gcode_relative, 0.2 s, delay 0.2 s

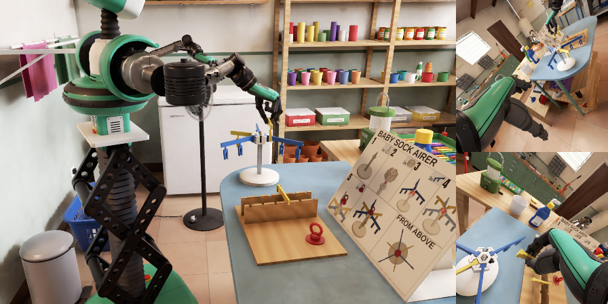R 413 -347 259, 11 -1 -99, 85 -52 10, 1, tips 15 38 124, 24 55 125, 7 55 125, -10 43 56, -22 42 51. L 495 222 306, 8 -24 -97, -33 91 -26, 96, tips 15 12 123, 21 -106 124, 4 -106 125, -13 -107 122, -28 -104 102. Base. Camera -305 -1292 585, 48 81 -35, 86 -51 -1

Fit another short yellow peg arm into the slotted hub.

T1 G91 G1 X1.5 Y7.9 Z-20.0 A-0.2 B0.1 C-0.4 S0.0
T1 M100 (thumb) -0.7 -1.5 0.6
T1 M100 (index) 0.1 1.0 0.1
